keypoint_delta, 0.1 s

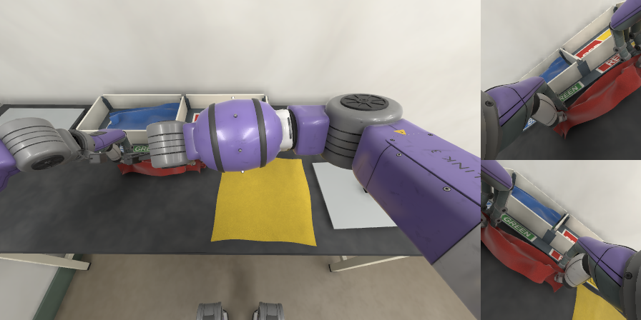R -135 424 305, 0 100 3, -6 -3 100, 1, tips 15 40 124, 21 55 125, 3 55 125, -13 50 122. L -316 425 306, 0 100 3, -5 3 -100, 0, tips 15 -41 123, 22 -53 126, 5 -52 125, -12 -47 121. Base. Head 0 54. Camera 471, 0 81 58, 100 0 0

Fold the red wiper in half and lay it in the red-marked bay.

R501517501498499503498500494t505535481i499477489m501489495r500499500 L500516500500500500500500500t505466481i497522489m500511494r500500500 B500500500
